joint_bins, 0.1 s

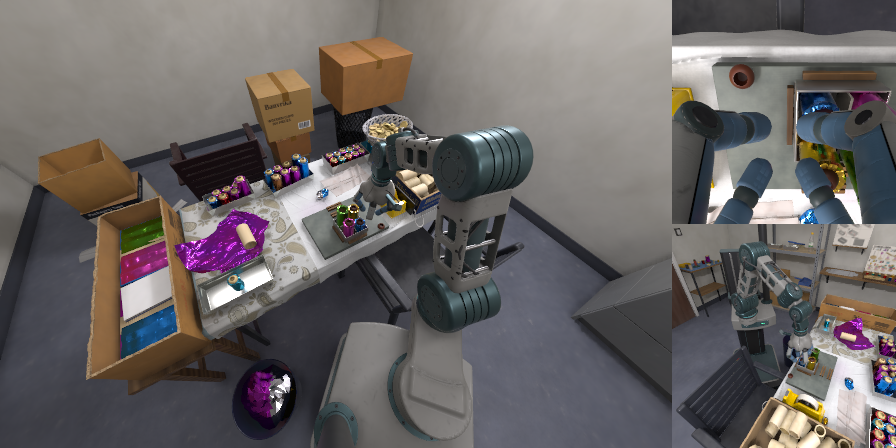R joints -2 -33 19 110 -2 45 -57, 542 231 135, 7 7 -100, -6 100 7, 34, tips 0 -27 158, 27 0 157, 0 27 157, -27 0 157. Torso joints 543. Base. Head 19 54. Camera 9 186 766, 56 19 -81, 32 -95 0

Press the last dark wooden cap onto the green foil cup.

134 129 133 133 125 116 122 55 128 128 128 128 128 128 128 128 128 128 128 128 128 128 128 128 128 128
